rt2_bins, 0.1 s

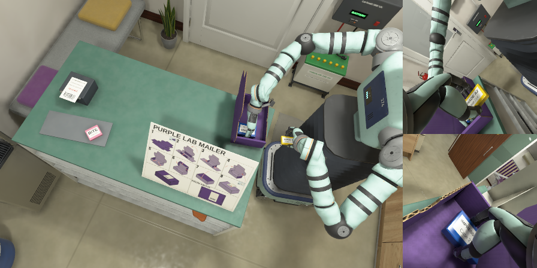R 492 66 903, 10 0 -99, 2 100 0, 58, tips 12 6 105, 18 79 107, 3 74 106. L 342 153 1053, 14 -1 -99, -4 100 -1, 31, tips 13 -21 104, 18 -64 105, 3 -64 105. Base. Camera 716 626 2101, -1 -39 -92, -99 -15 8

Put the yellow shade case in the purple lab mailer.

0 128 128 141 128 128 128 73 128 128 128 128 128 128 128 129 128 128 128 128 128 128 128 204 128 128 128 128 128 128 128 128 128 128 128 128
